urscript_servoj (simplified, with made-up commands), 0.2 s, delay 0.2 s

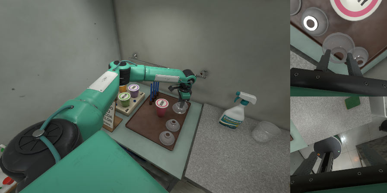R joints -23 133 35 112 -52 80 -140, 489 -308 450, 0 0 -100, 0 -100 0, 110. L joints 82 34 -94 76 -95 80 -7, 694 226 128, 0 0 -100, 76 65 0, 39. Torso joints 745. Base. Head 40 42. Camera 120 53 692, 57 48 -67, 64 -77 0
right: servoj([-0.3962, 2.3233, 0.6185, 1.9520, -0.8999, 1.4042, -2.4370])
right: rq_move(0)
left: servoj([1.4280, 0.5994, -1.6400, 1.3324, -1.6511, 1.3911, -0.1179])
left: rq_move(164)
set_torso([0.745])
set_base([0.000, 0.000, 0.0000])
set_head([0.6997, 0.7333])

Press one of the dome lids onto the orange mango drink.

right: servoj([-0.3971, 2.3238, 0.6183, 1.9535, -0.9007, 1.4023, -2.4354])
left: servoj([1.5233, 0.7191, -1.6046, 1.4536, -1.5960, 1.4990, -0.1270])
left: rq_move(175)
set_base([0.000, 0.000, -0.0004])
